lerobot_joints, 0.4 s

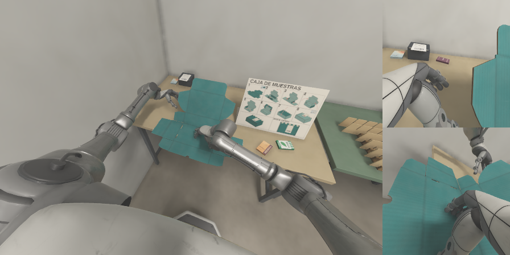R joints 42 18 -62 98 36 -61 16, 562 108 797, 1 1 -100, 48 88 2, 96, tips 10 -5 133, 25 105 136, 6 109 135, -11 109 131. L joints 35 38 -9 66 78 -53 13, 780 358 867, 8 -72 -69, -100 -9 -2, 75, tips 11 -6 134, 25 -96 135, 7 -99 135, -11 -100 131. Torso joints 742. Base. Camera 128 28 1437, 61 22 -76, 33 -94 0
{"right_j1.pos": 42.2, "right_j2.pos": 17.7, "right_j3.pos": -62.2, "right_j4.pos": 98.4, "right_j5.pos": 35.6, "right_j6.pos": -60.9, "right_j7.pos": 15.7, "right_grip.pos": 93, "right_thumb_x.pos": 9.5, "right_thumb_y.pos": -5.3, "right_thumb_z.pos": 133.3, "right_index_x.pos": 25.5, "right_index_y.pos": 105.1, "right_index_z.pos": 136.2, "right_middle_x.pos": 5.5, "right_middle_y.pos": 109.5, "right_middle_z.pos": 134.6, "right_ring_x.pos": -11.4, "right_ring_y.pos": 109.1, "right_ring_z.pos": 131.4, "left_j1.pos": 34.9, "left_j2.pos": 38.1, "left_j3.pos": -9.2, "left_j4.pos": 65.7, "left_j5.pos": 78.4, "left_j6.pos": -53.4, "left_j7.pos": 13.0, "left_grip.pos": 72, "left_thumb_x.pos": 11.3, "left_thumb_y.pos": -6.0, "left_thumb_z.pos": 134.0, "left_index_x.pos": 25.0, "left_index_y.pos": -95.9, "left_index_z.pos": 135.5, "left_middle_x.pos": 6.7, "left_middle_y.pos": -98.6, "left_middle_z.pos": 135.0, "left_ring_x.pos": -11.3, "left_ring_y.pos": -99.5, "left_ring_z.pos": 131.2, "t1.pos": 742.4, "forward.pos": 0.0, "left.pos": 0.0, "turn_left.pos": 0.0}

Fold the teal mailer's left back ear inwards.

{"right_j1.pos": 42.4, "right_j2.pos": 17.5, "right_j3.pos": -62.4, "right_j4.pos": 97.6, "right_j5.pos": 36.3, "right_j6.pos": -61.1, "right_j7.pos": 15.4, "right_grip.pos": 91, "right_thumb_x.pos": 10.1, "right_thumb_y.pos": -2.7, "right_thumb_z.pos": 134.6, "right_index_x.pos": 24.8, "right_index_y.pos": 107.4, "right_index_z.pos": 135.7, "right_middle_x.pos": 7.7, "right_middle_y.pos": 107.9, "right_middle_z.pos": 136.6, "right_ring_x.pos": -11.4, "right_ring_y.pos": 109.1, "right_ring_z.pos": 131.3, "left_j1.pos": 24.5, "left_j2.pos": 45.2, "left_j3.pos": -12.7, "left_j4.pos": 83.9, "left_j5.pos": 65.3, "left_j6.pos": -55.6, "left_j7.pos": 22.3, "left_grip.pos": 57, "left_thumb_x.pos": 11.3, "left_thumb_y.pos": -14.4, "left_thumb_z.pos": 134.0, "left_index_x.pos": 24.5, "left_index_y.pos": -90.6, "left_index_z.pos": 135.4, "left_middle_x.pos": 6.7, "left_middle_y.pos": -93.3, "left_middle_z.pos": 135.0, "left_ring_x.pos": -11.3, "left_ring_y.pos": -94.2, "left_ring_z.pos": 131.2, "t1.pos": 741.9, "forward.pos": -0.1, "left.pos": 0.1, "turn_left.pos": 0.0}
